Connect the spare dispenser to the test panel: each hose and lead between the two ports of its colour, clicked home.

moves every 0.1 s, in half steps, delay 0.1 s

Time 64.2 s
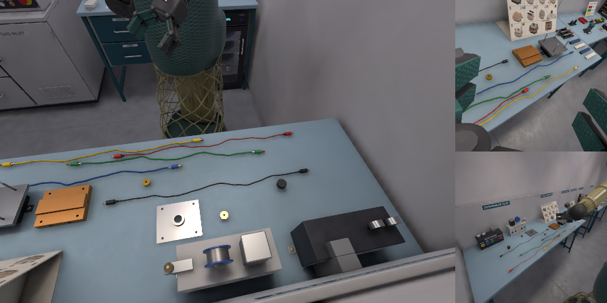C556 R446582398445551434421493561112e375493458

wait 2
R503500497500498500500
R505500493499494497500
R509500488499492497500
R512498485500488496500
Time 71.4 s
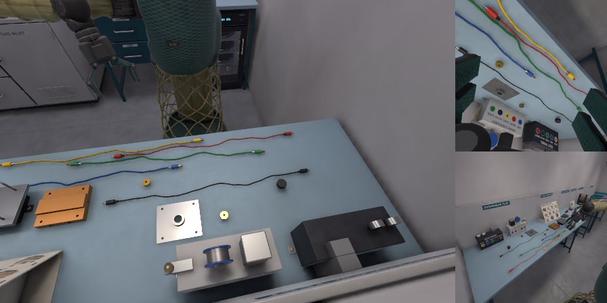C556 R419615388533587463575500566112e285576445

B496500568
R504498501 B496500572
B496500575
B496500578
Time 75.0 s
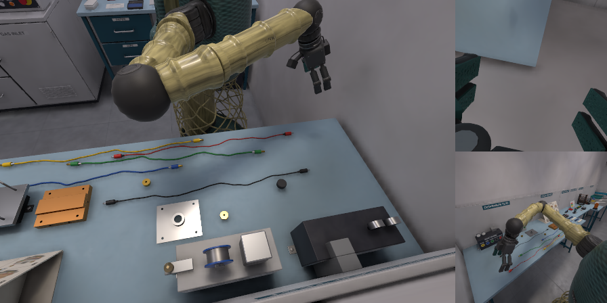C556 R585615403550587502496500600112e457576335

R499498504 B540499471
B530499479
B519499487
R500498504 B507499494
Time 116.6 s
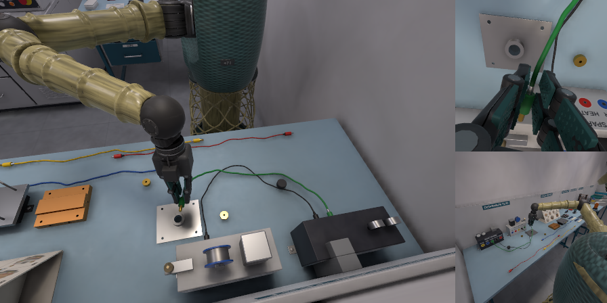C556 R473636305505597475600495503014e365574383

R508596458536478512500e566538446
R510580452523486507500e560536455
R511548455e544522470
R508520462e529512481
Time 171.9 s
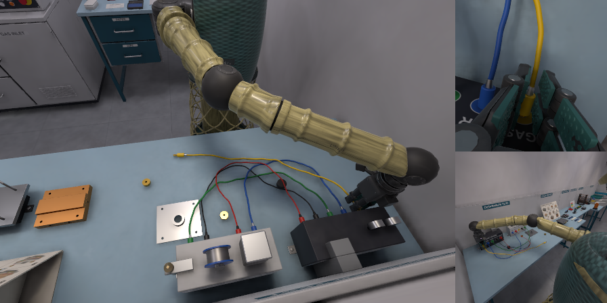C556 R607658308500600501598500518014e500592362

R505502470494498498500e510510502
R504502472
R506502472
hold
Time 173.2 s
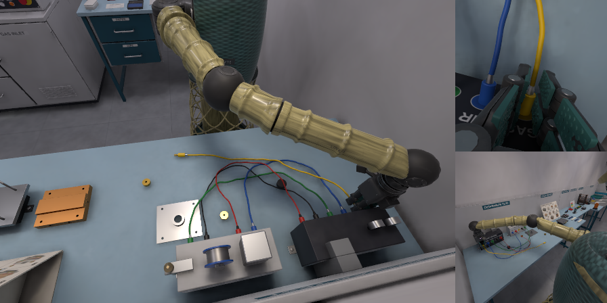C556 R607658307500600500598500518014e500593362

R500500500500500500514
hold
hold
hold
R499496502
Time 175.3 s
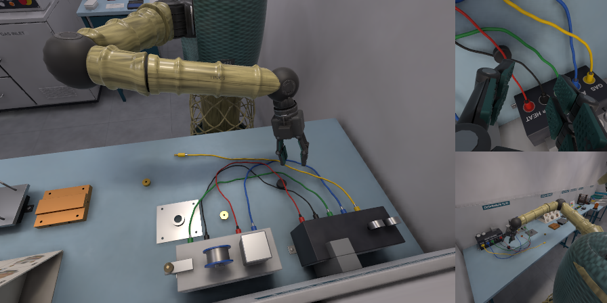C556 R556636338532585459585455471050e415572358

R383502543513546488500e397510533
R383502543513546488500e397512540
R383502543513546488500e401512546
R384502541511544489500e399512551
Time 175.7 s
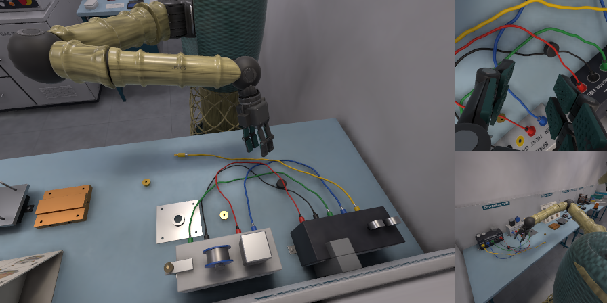C556 R527637349526586457560451437050e392574365

R384502541510544491500e401512556
R385502542512546492500e402522559
R412504533512534496500e432530544
R446504518514520503500e467538519
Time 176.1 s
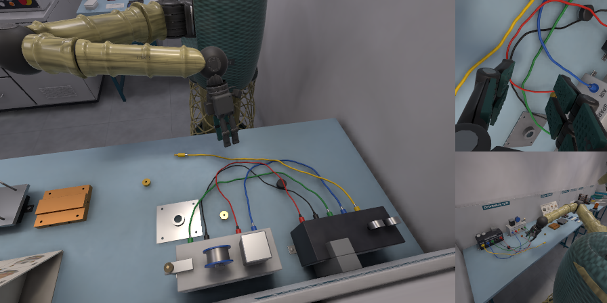C556 R501637358520587456531452418050e369578378

R466506511515514506500e483544506
R471506508515512506500e484556502
R469504509513512505500e489572500
R468506511513512505500e489586500
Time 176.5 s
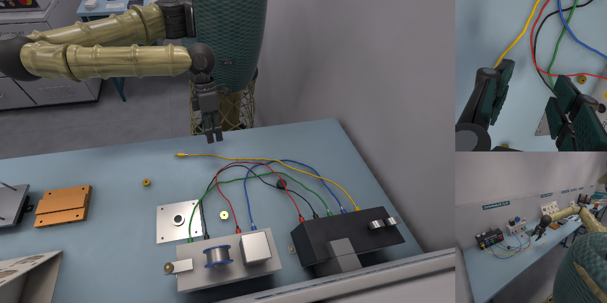C556 R491638362514592463521461410050e363588382

R468508511513510505500
R463512512510510506500
R456516515509512505500
R451520516509512505500e501680515
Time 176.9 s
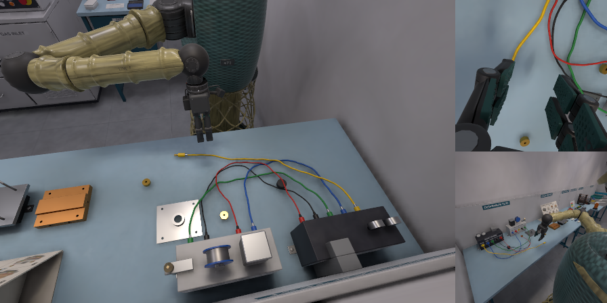C556 R483640364508595470514469406050e359598384

R448524512509512505500e505690519
R441544509509514505500
R428572509504514506500e449568566
R441578503500510504500e444516562
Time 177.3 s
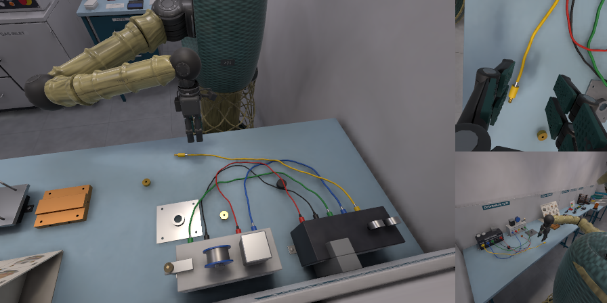C556 R474645367504597475507475403050e356623389

R474560496e472510534
R498538493
hold
R500500500
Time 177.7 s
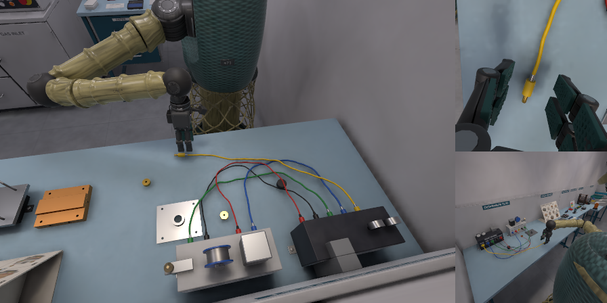C556 R466658366501597475503475403050e349626398

hold
hold
R502500501
hold
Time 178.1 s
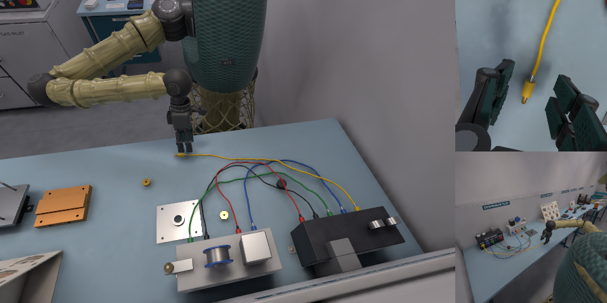C556 R466659366501597475504475403050e349626398

hold
R502500501
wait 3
R502514494500500500472
R500530489
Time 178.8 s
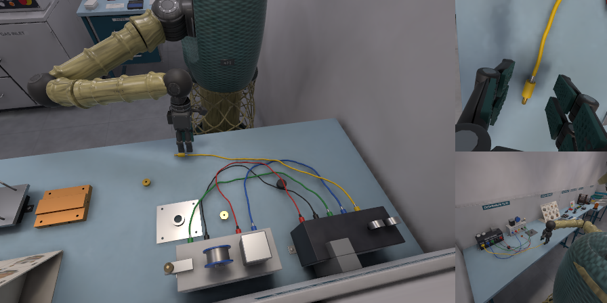C556 R466659366501597475504475403050e349626398

R499538487503502499500
R500538489e499520508
R501530492e500520506
R502522494
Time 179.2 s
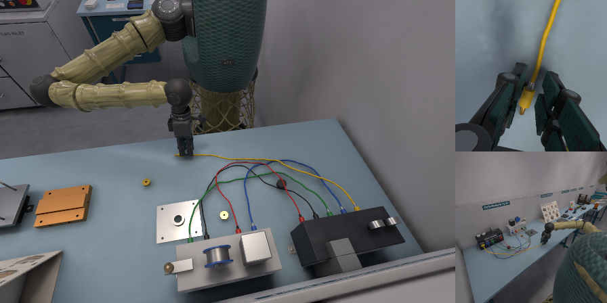C556 R466666364501597477503477403022e348629399

hold
R500502500
hold
R500500500500500500478
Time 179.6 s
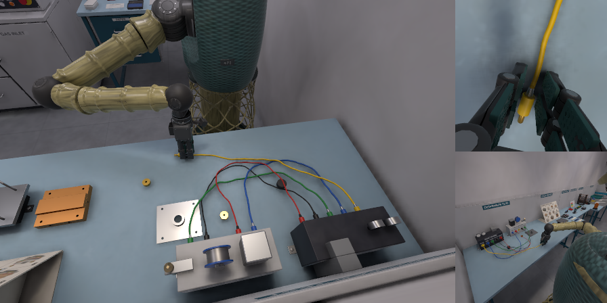C556 R466669363501597476503476403022e348631400

hold
hold
hold
hold
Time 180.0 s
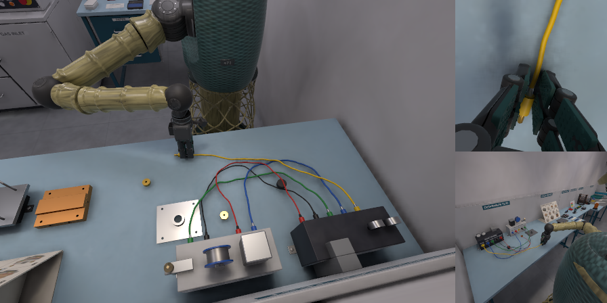C556 R466669363501597476502476403014e348631400

hold
R503476503
R505450504
R511420500498496499500e510470478
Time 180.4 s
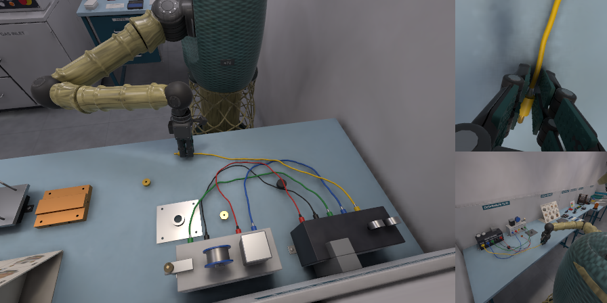C556 R466666363501597476503476403014e348630399

R516400493496488499500e514462473
R522388483491476501500e517456468
R527384474484466502500e519452467
R529388468474456505500e520452471
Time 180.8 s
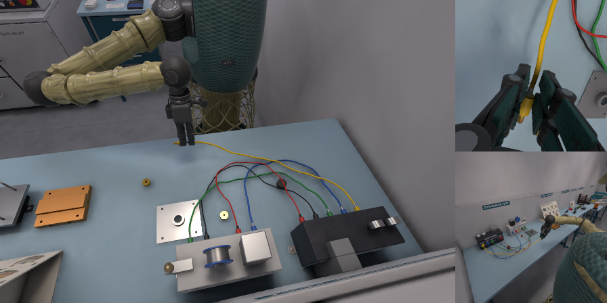C556 R470643361505596471515471406014e351621394

R532396461469450509500e522456472
R538408446471448515500e531460465
R545420427478446519500e544460457
R553446411484444524500e550470453
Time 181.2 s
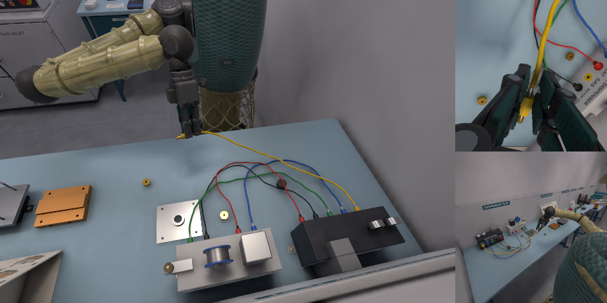C556 R477621351511589455552457426014e357611386

R556472399488442525500e551478455
R554502392490442526500e552494460
R552524393490442526500e545504466
R545550406496442526500e541512471
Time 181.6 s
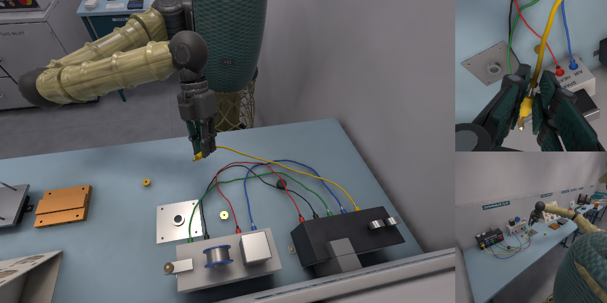C556 R489616328513588454585466460014e369606376

R535568419506444528500e540514473
R524578438522448528500e545514472
R517586455533454526500e552518471
R511598466542462525500e556524470
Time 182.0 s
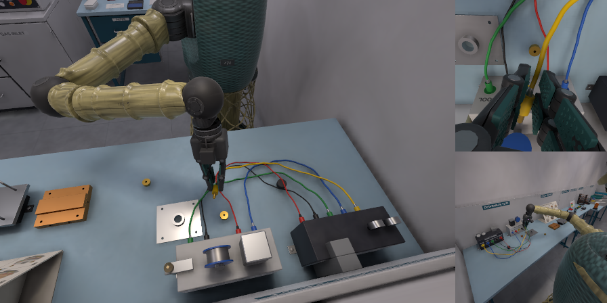C556 R496631312511594469599488497014e379608369

R506602468543468521500e563526469
R507592460535478515500e559528474
R510578452522488510500e554522478
R509548454e541512483
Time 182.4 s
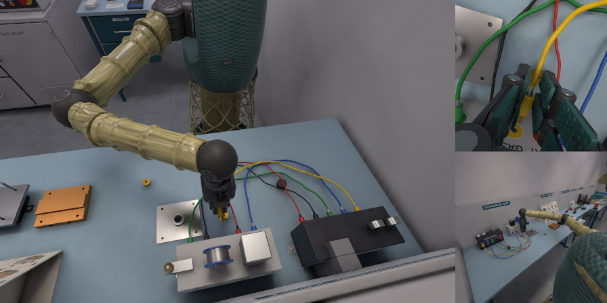C556 R498652303501600499599499517014e392614363

R508522462500498500500e525508490
R504504478498500499500
hold
hold
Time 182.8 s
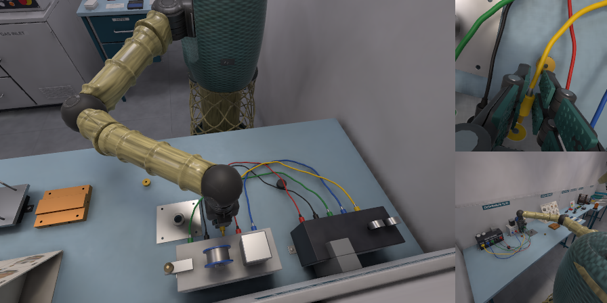C556 R499657296500600501598500518014e399616360

hold
hold
R500500494
R501498485
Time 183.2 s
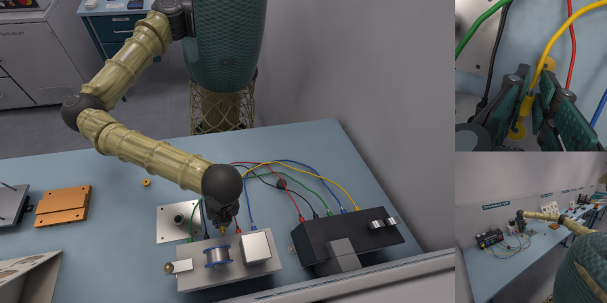C556 R499657296500600500598500518014e398616360

R502498484
R501500485
R502500488
R502498490
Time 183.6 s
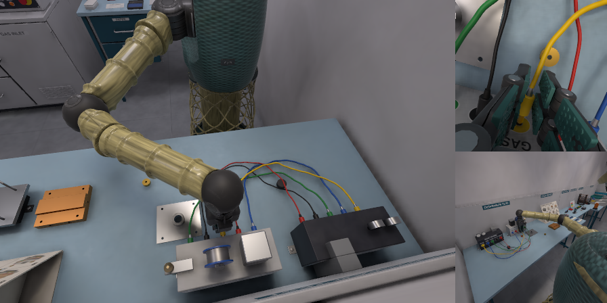C556 R499657293500600501598500518014e400615359

R502498488
R503500486e510506497
R504500484
R505500482
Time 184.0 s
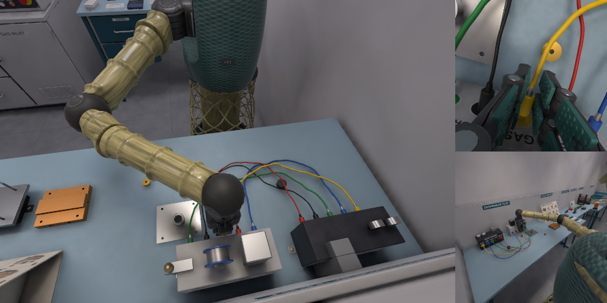C556 R500657291500600501598500518014e402615359

R505500481496500499500
R506502474
R506502472492500499500
R506502472
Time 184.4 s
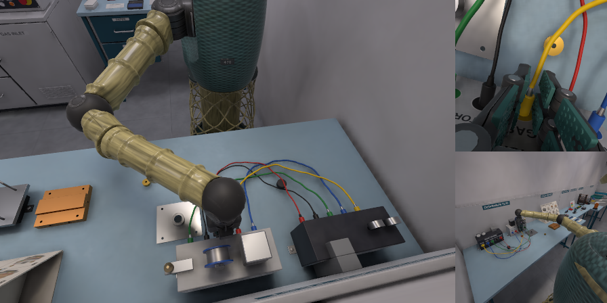C556 R500657289500600502598500518014e404615358

R506500474
R505500476
R503500486
R501500496494500498500e487506506
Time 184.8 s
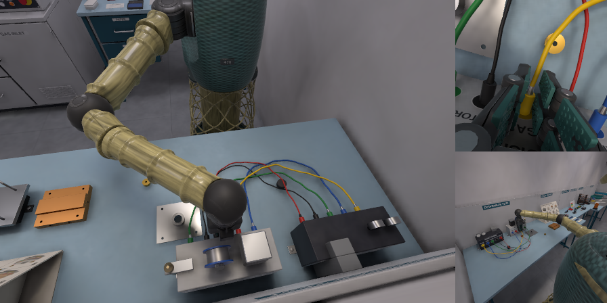C556 R500657288499600501598501517014e405614358

R502500501e490508505
R500500504498498499500
hold
hold
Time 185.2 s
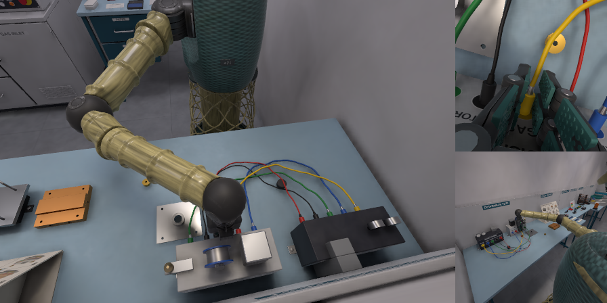C556 R500657288500600500598500518014e403615358

R503500503500500500513
hold
hold
hold
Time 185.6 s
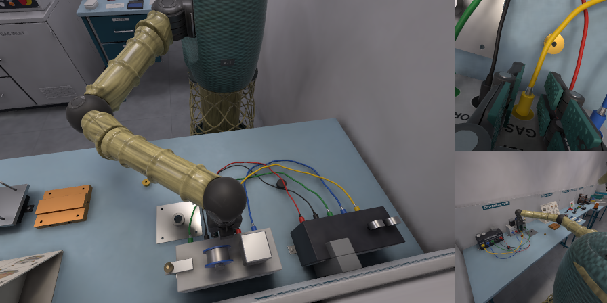C556 R500657288500600500598500518027e403615358

R499490504
R500472506
R499450515498500499500
R497434525496500499500e480444503
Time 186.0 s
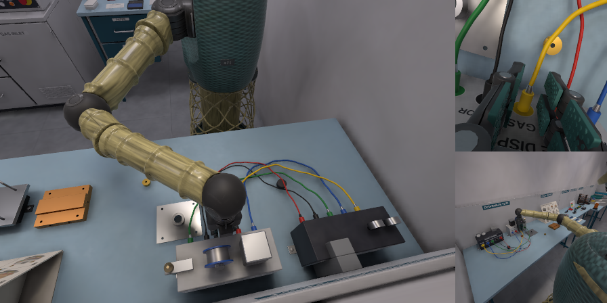C556 R500653290500600500598500518027e403613358

R492428538490500498540e464442510
R490430550480500497540e445460520
R490440560472500494540e436476527
R488450564471500493540e435482531
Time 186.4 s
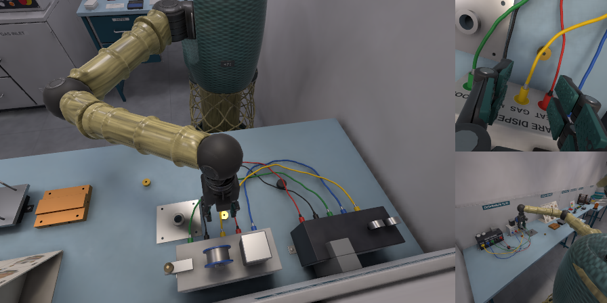C556 R499640297501600491598500518053e395603361

R487464568470498495527
R488468570468498494500e438496534
R488470570471500493500e445498532
R487472568476500495500e455496528
